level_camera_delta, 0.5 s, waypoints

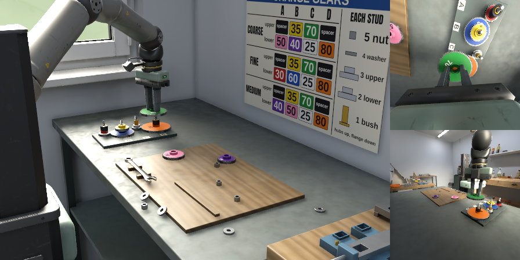R -139 403 1447, 0 100 -1, -74 1 67, 24. Base. Camera 506, 0 32 95, 100 1 0

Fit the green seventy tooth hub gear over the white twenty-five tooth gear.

R437507541500500500476
